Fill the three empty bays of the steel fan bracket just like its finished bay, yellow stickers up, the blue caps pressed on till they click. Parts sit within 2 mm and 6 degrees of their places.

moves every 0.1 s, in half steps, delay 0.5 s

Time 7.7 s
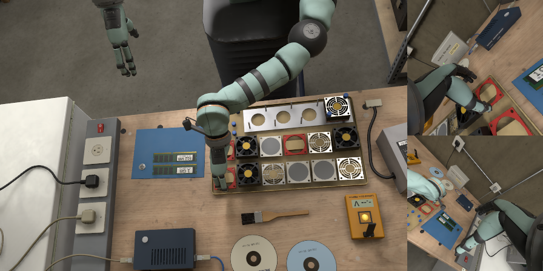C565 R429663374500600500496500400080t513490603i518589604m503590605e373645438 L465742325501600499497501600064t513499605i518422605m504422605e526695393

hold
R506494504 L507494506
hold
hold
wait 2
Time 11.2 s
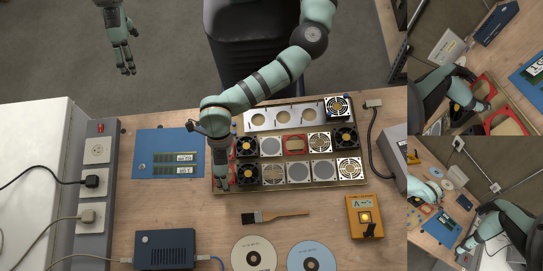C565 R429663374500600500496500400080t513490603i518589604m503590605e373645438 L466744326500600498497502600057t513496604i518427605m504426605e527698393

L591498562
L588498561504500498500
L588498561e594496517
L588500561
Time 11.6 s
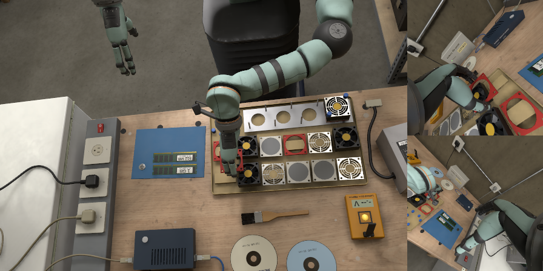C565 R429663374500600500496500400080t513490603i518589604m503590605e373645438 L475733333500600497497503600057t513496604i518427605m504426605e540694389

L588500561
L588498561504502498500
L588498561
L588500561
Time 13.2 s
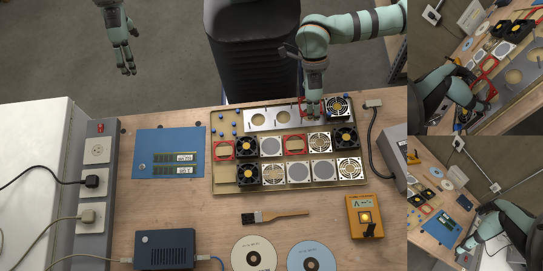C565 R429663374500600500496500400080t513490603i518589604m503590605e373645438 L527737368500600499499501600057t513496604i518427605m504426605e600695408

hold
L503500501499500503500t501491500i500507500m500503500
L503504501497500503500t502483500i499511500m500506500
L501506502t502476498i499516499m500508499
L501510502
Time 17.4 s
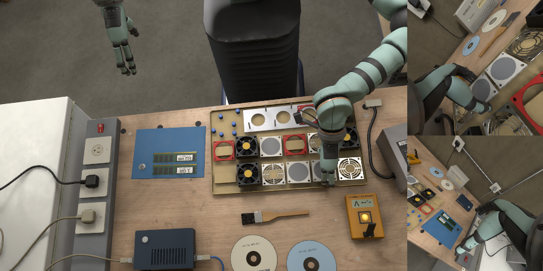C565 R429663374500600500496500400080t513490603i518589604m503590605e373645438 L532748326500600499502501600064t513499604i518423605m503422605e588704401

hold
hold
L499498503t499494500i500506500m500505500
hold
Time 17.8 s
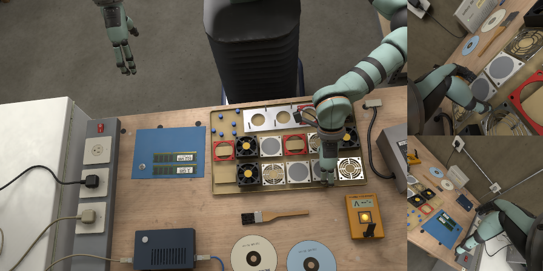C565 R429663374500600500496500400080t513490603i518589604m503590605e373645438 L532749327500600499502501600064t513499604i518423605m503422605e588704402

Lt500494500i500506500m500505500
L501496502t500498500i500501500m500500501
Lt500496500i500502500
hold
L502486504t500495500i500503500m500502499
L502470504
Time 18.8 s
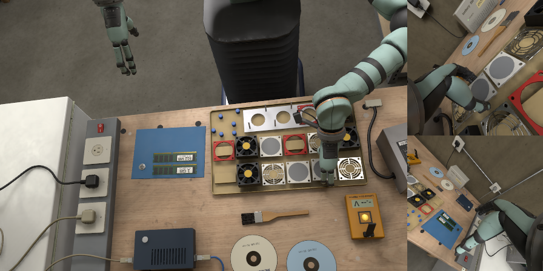C565 R429663374500600500496500400080t513490603i518589604m503590605e373645438 L532749327500600499502501600057t513496604i518426605m503425606e588704401

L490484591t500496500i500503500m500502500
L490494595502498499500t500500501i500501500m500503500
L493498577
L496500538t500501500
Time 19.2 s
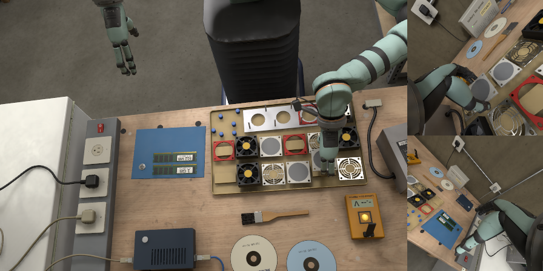C565 R429663374500600500496500400080t513490603i518589604m503590605e373645438 L532738332500600498502502600055t513494604i518427605m503426605e591700402

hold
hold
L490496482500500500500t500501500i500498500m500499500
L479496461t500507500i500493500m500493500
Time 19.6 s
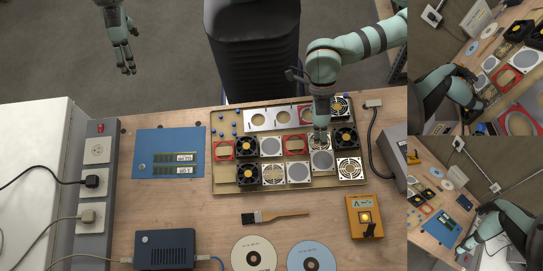C565 R429663374500600500496500400080t513490603i518589604m503590605e373645438 L529735351500600498500502600049t513491605i518430605m503429605e597697406

L469498435t500508500i500493500
L459498417500502500500t500506500m500494500
L455506413
L458514416i500499500
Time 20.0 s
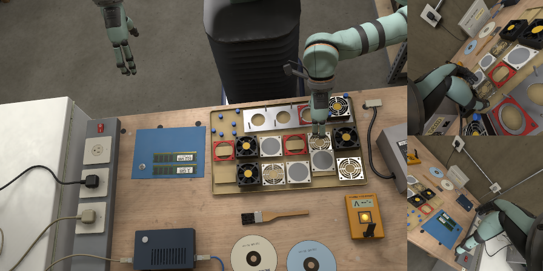C565 R429663374500600500496500400080t513490603i518589604m503590605e373645438 L529736353500600499500501600049t513491604i518430605m503430605e598696407

L472526442
L487532473
L496520491
hold
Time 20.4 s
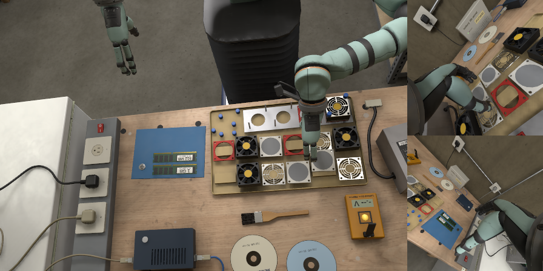C565 R429663374500600500496500400080t513490603i518589604m503590605e373645438 L521736337500600500501500600063t513498605i518423605m503423605e588698400

hold
hold
L503508501
L503520501
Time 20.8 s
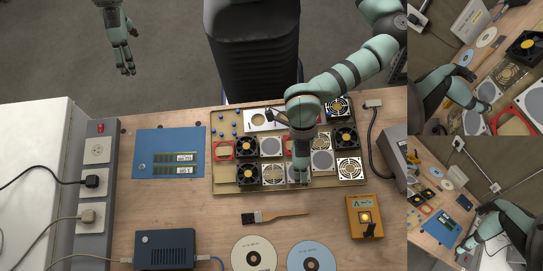C565 R429663374500600500496500400080t513490603i518589604m503590605e373645438 L515742326500600500501500600064t513499605i518422605m503422605e576701395

L503524501
L501520502
L501512502
L502504504
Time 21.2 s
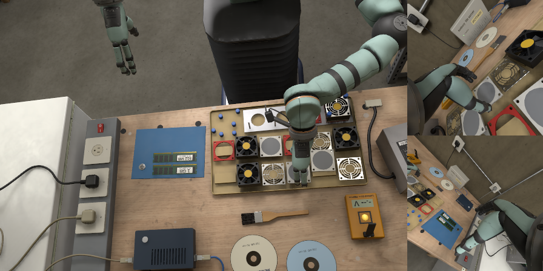C565 R429663374500600500496500400080t513490603i518589604m503590605e373645438 L515743326500600499501501600064t513499605i518422605m503422605e576702395

L500500506
L501498508
hold
L501500502
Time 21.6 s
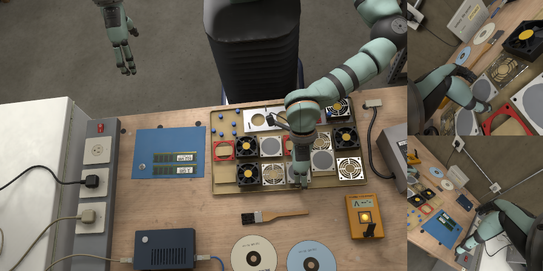C565 R429663374500600500496500400080t513490603i518589604m503590605e373645438 L516748326500600499501501600064t513499605i518422605m503422605e575705396

L500500500
hold
hold
L501494502
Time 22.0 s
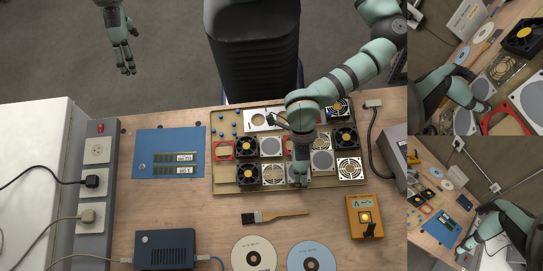C565 R429663374500600500496500400080t513490603i518589604m503590605e373645438 L516749327500600499501501600064t513499605i518422605m503422605e576705396

hold
hold
hold
Lt500496500i500506500m500505500
hold
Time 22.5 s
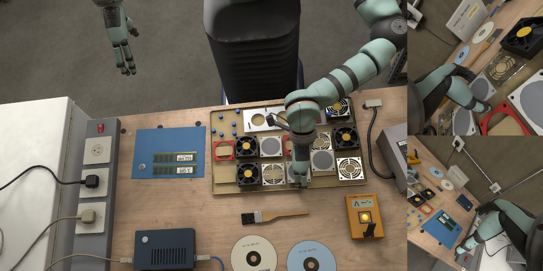C565 R429663374500600500496500400080t513490603i518589604m503590605e373645438 L516749326500600499501501600064t513499605i518422605m503422605e576706396

Lt500496500i500506500m500505500
Lt500499500i500501500m500500501
Lt500497500i500502500
Lt500496500
L502486504i500503500m500502499
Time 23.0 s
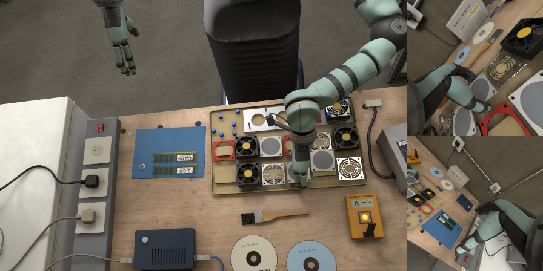C565 R429663374500600500496500400080t513490603i518589604m503590605e373645438 L516749326500600499501501600060t513498605i518425605m503424605e576706396

L502470504
L504452516
L512438538m500501500
L519444561
L525466581
L527486591503498501500e554484525
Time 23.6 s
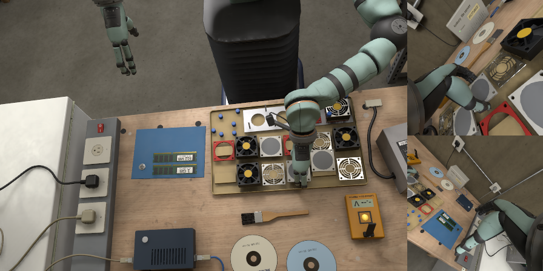C565 R429663374500600500496500400080t513490603i518589604m503590605e373645438 L516748326500600499501501600057t513496604i518427605m503426606e576705396

L529494594
L529498594502498499500
L528500592
L523502581504498498500
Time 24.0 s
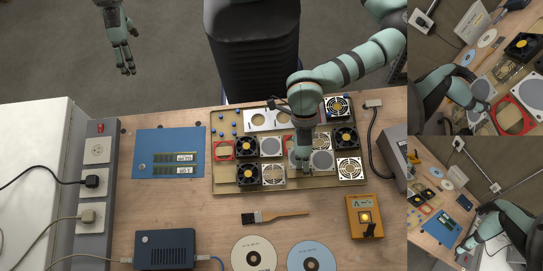C565 R429663374500600500496500400080t513490603i518589604m503590605e373645438 L518737334500600498501502600057t512497604i518427605m503426605e582700397

L516504560
L509506537
L504502516
hold
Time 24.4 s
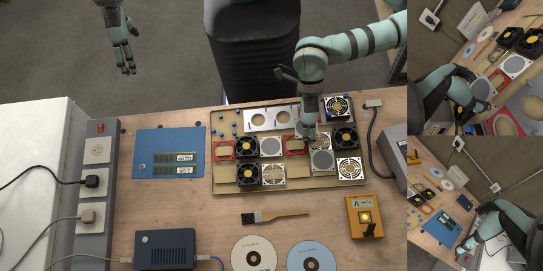C565 R429663374500600500496500400080t513490603i518589604m503590605e373645438 L523736354500600498500502600057t512497604i518427605m503426605e594697404

hold
hold
L501498502502496504500t501492500i499505500m500502500
L500502500502494506500t501486500i499509500m500504500
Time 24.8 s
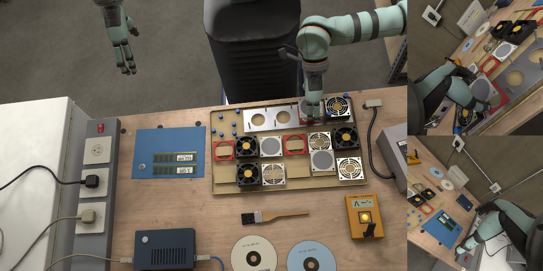C565 R429663374500600500496500400080t513490603i518589604m503590605e373645438 L527737367500600499499501600057t513497604i518427605m503426605e600696409

L500506500t501482499i499512500m500505500
L501510502
L502522504t501482499i500513499m500506499
L500534504
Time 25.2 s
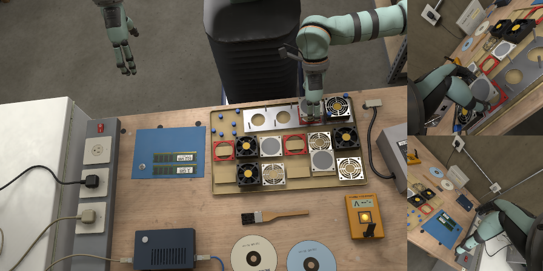C565 R429663374500600500496500400080t513490603i518589604m503590605e373645438 L527737368500600499499501600057t513497604i518427605m503426605e600696409

L501540502
L501536502
L501520502
hold
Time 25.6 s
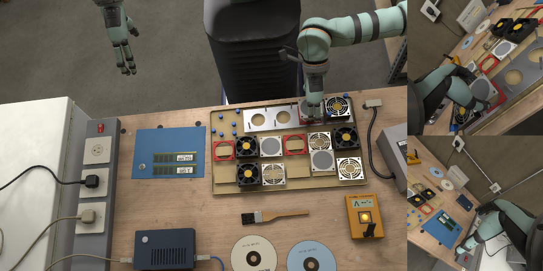C565 R429663374500600500496500400080t513490603i518589604m503590605e373645438 L527739367498600500496499600055t513495604i517428605m503427605e600697409

hold
hold
Lt500491500i500506500m500503500
Lt499500500i500501500m500501500
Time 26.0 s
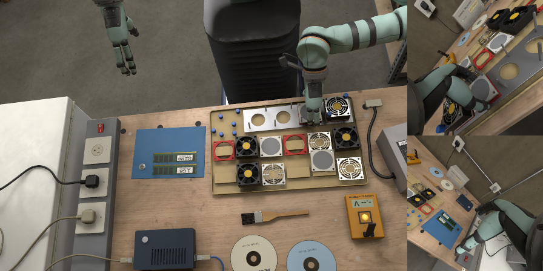C565 R429663374500600500496500400080t513490603i518589604m503590605e373645438 L527747368498600501496499600055t513495605i518428605m503427605e600703410

L501496502t500501500i500499500m500499500
L501492502t500501500i500498500m500498500
L501476502t500501500i500497500m500497500
L504456498t500502500i500497500m500497500
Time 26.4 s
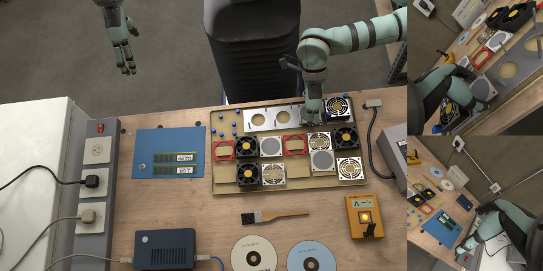C565 R429663374500600500496500400080t513490603i518589604m503590605e373645438 L527748368498600500496499600055t513495605i518428605m503427605e600703411

L517440484t500502500
L534434468i500497500m500498500
L552452452499502498500t501500500i500498500
L563476439497502497500
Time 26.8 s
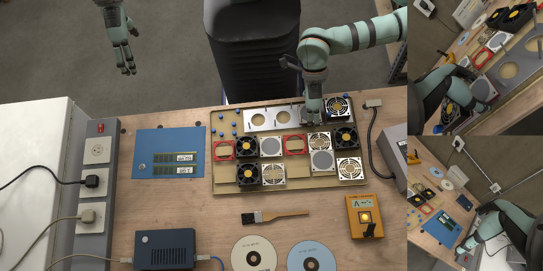C565 R429663374500600500496500400080t513490603i518589604m503590605e373645438 L527747367498600500496500600059t512498604i518426605m503426605e600703410

L566498436t500499500
L563512439497500497500
L545526457
L522530480
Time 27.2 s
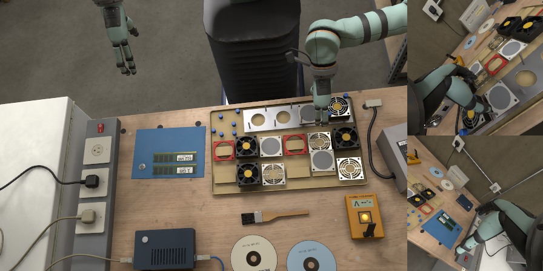C565 R429663374500600500496500400080t513490603i518589604m503590605e373645438 L533735362498600500497500600064t512500604i518423605m503423605e603695411

L508518494
hold
L499498503
hold
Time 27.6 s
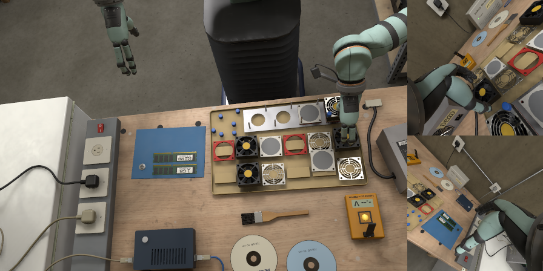C565 R429663374500600500496500400080t513490603i518589604m503590605e373645438 L547736348500600499497501600064t513499604i518422605m503423605e607694415

hold
hold
L500508500
L500518500
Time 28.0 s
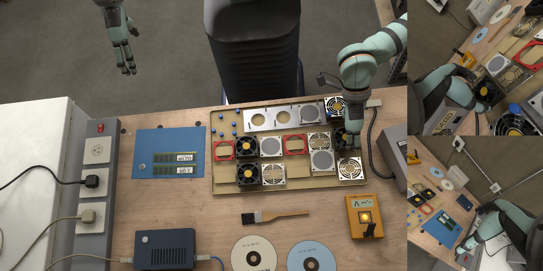C565 R429663374500600500496500400080t513490603i518589604m503590605e373645438 L548740346500600499497501600064t513499604i518422605m503423605e608696416

L501522502
L501520502
L499512503
hold
hold
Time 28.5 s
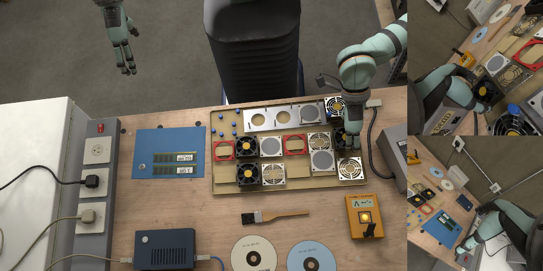C565 R429663374500600500496500400080t513490603i518589604m503590605e373645438 L548741346500600498497502600064t513499604i518422605m503423605e607697416

hold
Lt500495500i500505500m500505500
hold
Lt500495500i500505500m500505500
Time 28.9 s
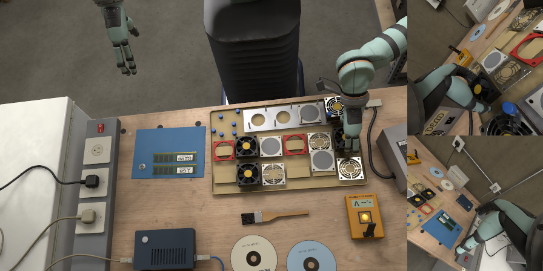C565 R429663374500600500496500400080t513490603i518589604m503590605e373645438 L548745346500600498497502600064t513499604i518422605m503423605e607699417

Lt500499500i500501500m500501500
Lt500489500i500506500m500503500
Lt501479499i500512500m500506500
Lt502473497i499516499m500508499
Lm500509499
L501486502t502474496i499517498m500510498
L501468502
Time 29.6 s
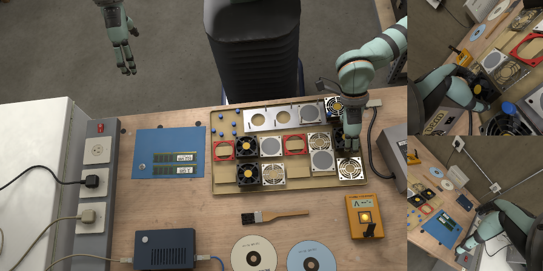C565 R429663374500600500496500400080t513490603i518589604m503590605e373645438 L548745346500600498497502600058t513497604i518426605m503426605e607699417

L493446509t501475496
L481428521
L462432540
L445458560503502501500
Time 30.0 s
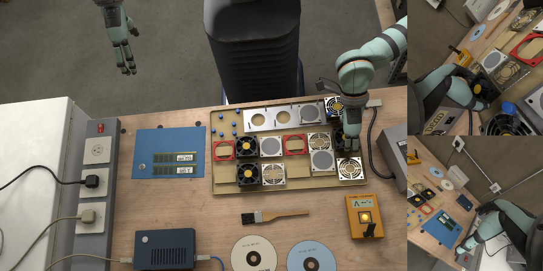C565 R429663374500600500496500400080t513490603i518589604m503590605e373645438 L548745346500600499497502600054t513494605i517427605m503426605e607699417

L435482568t501475497i500515499m501508499
L432496570500502500500t501477497
L443506561i500514499
L461516542t500478497
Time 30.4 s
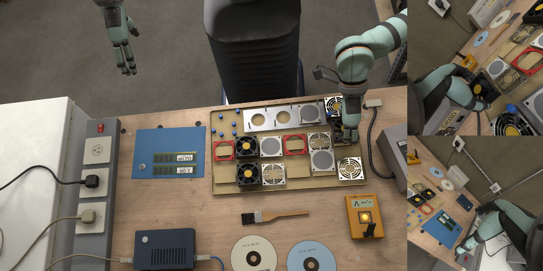C565 R430663374500600500496500400080t513490603i518589604m503590605e373645438 L545733349500600498497502600054t513494605i517428605m503427605e607694416

L478516524
L492506512
hold
hold
